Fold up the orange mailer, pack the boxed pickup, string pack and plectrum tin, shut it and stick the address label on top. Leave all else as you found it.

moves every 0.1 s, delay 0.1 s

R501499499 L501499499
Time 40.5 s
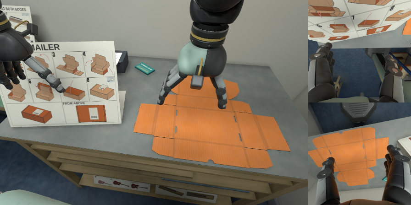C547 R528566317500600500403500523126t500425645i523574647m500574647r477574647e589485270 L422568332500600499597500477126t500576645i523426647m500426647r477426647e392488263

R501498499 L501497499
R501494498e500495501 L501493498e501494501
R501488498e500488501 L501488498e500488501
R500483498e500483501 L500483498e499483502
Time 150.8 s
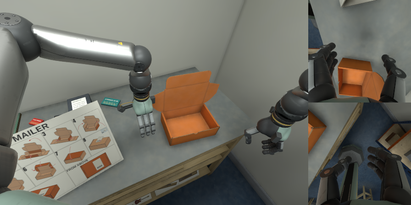C547 R606634322499600498592500460040t500470645i523528646m500528646r477528646e642545263 L493636349499600497465503594115t500567645i523434647m500434647r477434647e430535330

B499515483
hold
hold
hold
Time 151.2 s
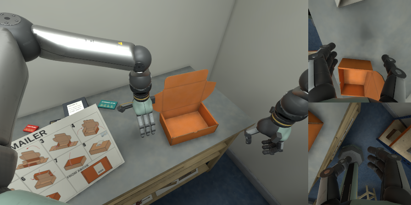C547 R606634322499600498592500460040t500470645i523528646m500528646r477528646e641545261 L493636349499600497465503594115t500567645i523434647m500434647r477434647e429535331

hold
hold
hold
hold
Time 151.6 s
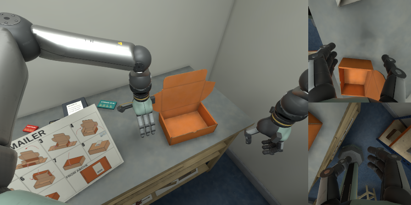C547 R606634322499600498592500461040t500470645i523528646m500528646r477528646e640545261 L492636349499600497465503594115t500567645i523434647m500434647r477434647e428535331

hold
hold
L481502510495502501500
L462505520491503501500
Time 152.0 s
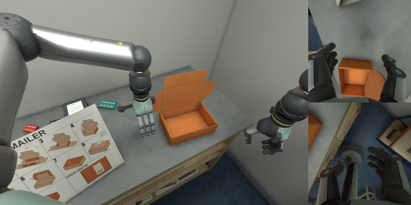C547 R606634322499600498592500460040t500470645i523528646m500528646r477528646e640545261 L492636349499600496466504594115t500567645i523434647m500434647r477434647e428535331

L453507523490502502500
L452506521492502503500
L454504518494501503500
L453502515496499505500e495498498
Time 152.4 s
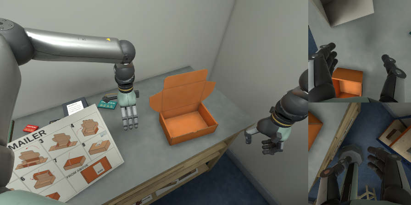C547 R606634322499600498592500460040t500470645i523528646m500528646r477528646e640545261 L472639359495598482469516594115t500567645i523434647m500434647r477434647e423537330

L452501511500498506500e493496497
L451499508503498506500
L450497503505498505500
L450495500507499504500
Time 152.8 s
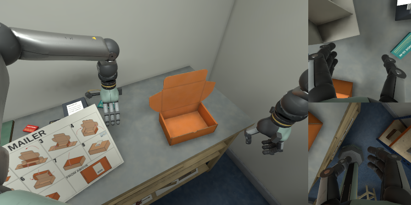C547 R606634322499600498592500460040t500470645i523528646m500528646r477528646e640545261 L450640364488598482465513593115t500567645i523434647m500434647r477434647e416536327

L449495499508501502500
L450495499507503500500
L450496499506503499500e463500474
L450497499505503498500e466501473
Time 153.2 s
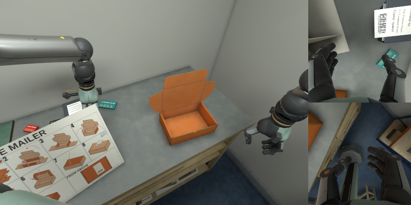C547 R606634322499600498592500460040t500470645i523528646m500528646r477528646e640545261 L428638364486599493467502594115t500567645i523434647m500434647r477434647e400535318

L450499498504503497500e468504472
L450501497504503497500
L449504496503502497500
L451507496502500496500e477517475
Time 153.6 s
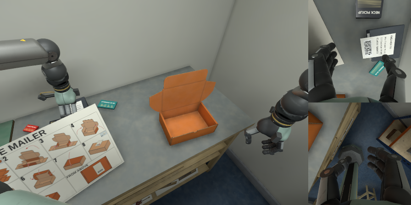C547 R606634322499600498592500460040t500470645i523528646m500528646r477528646e640545261 L406638364491600500471498596115t500567645i523434647m500434647r477434647e384537305

L451509496501499496500e482516479
L451511495501498496500e487516484
L453512495500497496500e492515490
L456513494499496496500
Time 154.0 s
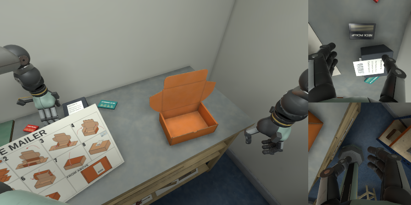C547 R606634322499600498592500460040t500470645i523528646m500528646r477528646e640545261 L384643362498600501469498595115t500567645i523434647m500434647r477434647e376544294

L474508496
L493501498
L501498499
hold
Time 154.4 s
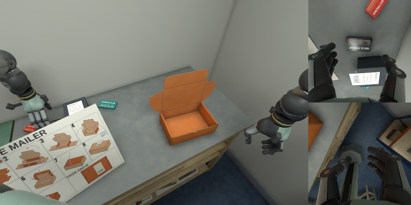C547 R606634322499600498592500461040t500470645i523528646m500528646r477528646e640545261 L375646361500600500467500594115t500567645i523434647m500434647r477434647e374547292

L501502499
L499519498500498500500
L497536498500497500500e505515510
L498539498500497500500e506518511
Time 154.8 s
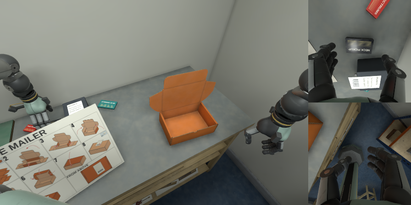C547 R606634322499600498592500460040t500470645i523528646m500528646r477528646e640545261 L374652361500600500465500594115t500567645i523434647m500434647r477434647e375548294

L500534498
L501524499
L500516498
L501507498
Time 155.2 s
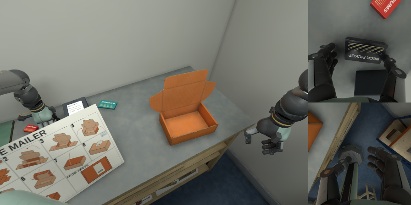C547 R606634322499600498592500461040t500470645i523528646m500528646r477528646e640545261 L374666361500600499463501593116t500568645i523434647m500434647r477434647e377555297

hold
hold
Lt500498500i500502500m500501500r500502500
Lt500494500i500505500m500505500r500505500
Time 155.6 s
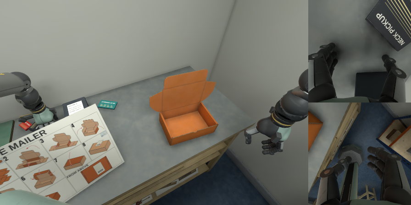C547 R606634322499600498592500460040t500470645i523528646m500528646r477528646e640545261 L374668361500600500463500593116t500568645i523434647m500434647r477434647e377555298

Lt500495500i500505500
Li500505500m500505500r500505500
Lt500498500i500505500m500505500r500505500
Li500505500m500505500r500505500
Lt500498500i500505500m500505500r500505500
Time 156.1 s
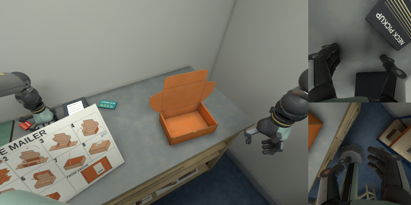C547 R606634322499600498592500460040t500470645i523528646m500528646r477528646e640545261 L374667361500600500463500593103t500562645i523441647m500441647r477441647e377555298

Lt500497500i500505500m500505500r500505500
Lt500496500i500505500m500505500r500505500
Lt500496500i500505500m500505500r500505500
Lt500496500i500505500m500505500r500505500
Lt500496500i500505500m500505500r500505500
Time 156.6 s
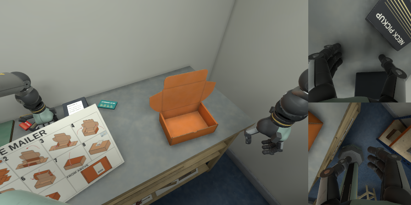C547 R606634322499600498592500460040t500470645i523528646m500528646r477528646e640545261 L374667361500600500463500593093t500559645i523447646m500447647r477448647e377555298

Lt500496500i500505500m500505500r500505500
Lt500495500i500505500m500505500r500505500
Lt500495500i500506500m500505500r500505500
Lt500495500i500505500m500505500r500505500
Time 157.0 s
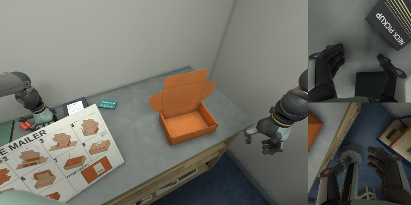C547 R606634322499600498592500460040t500470645i523528646m500528646r477528646e640545261 L374667361500600500463500593084t500555645i523453646m500453646r477453647e377555298

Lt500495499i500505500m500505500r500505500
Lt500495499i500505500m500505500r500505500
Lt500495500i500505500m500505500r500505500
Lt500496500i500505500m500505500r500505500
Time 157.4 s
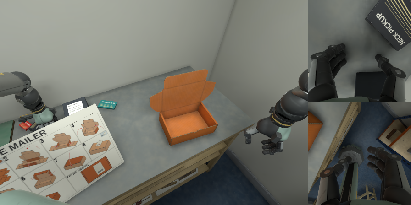C547 R606634322499600498592500460040t500470645i523528646m500528646r477528646e640546261 L374667361500600500463501593073t500549645i523458646m500458646r477459646e377555298

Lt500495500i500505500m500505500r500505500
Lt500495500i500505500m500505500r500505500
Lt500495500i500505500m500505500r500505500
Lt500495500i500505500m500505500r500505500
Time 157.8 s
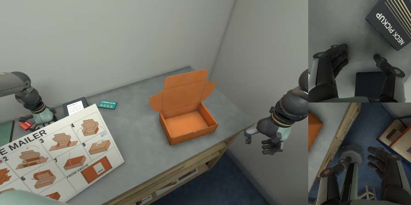C547 R606634322499600498592500460040t500470645i523528646m500528646r477528646e640546261 L374667361500600500463501593063t500544645i523463646m500463646r477464647e377555298

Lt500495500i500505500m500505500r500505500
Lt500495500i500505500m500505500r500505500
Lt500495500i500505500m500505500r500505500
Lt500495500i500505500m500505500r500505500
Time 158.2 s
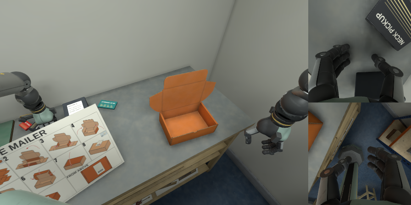C547 R606634322499600498592500460040t500470645i523528646m500528646r477528646e640546261 L374667361500600500463501593053t500539645i523468646m500468646r477469647e377555298

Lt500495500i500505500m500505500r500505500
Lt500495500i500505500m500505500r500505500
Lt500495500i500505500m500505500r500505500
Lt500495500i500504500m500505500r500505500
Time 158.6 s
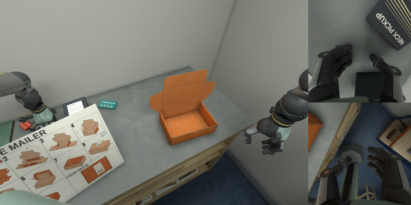C547 R606634322499600498592500460040t500470645i523528646m500528646r477528646e640546261 L374667361500600500463501593043t500534645i523474646m500473646r477475647e377555298

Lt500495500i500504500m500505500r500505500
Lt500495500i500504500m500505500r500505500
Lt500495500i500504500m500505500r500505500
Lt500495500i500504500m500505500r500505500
